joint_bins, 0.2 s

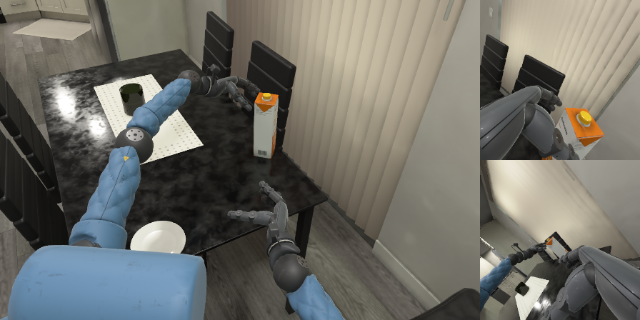R joints 100 0 -83 91 -148 21 -44, 514 297 938, -37 92 -14, 93 37 -3, 96, tips 17 -13 122, 29 106 123, 6 107 125, -18 107 121. L joints -45 120 50 29 156 -45 15, 731 683 963, 62 -55 -56, -66 -75 1, 88, tips 17 6 124, 28 -97 125, 6 -99 125, -13 -40 67. Torso joints 128. Camera 213 -240 1578, 35 68 -64, 89 -46 -1

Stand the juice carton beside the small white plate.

129 128 126 128 125 127 132 255 128 128 128 128 128 128 128 128 128 128 128 128 114 128 152 139 102 142 144 211 128 125 128 128 130 128 128 130 128 128 128 128 129
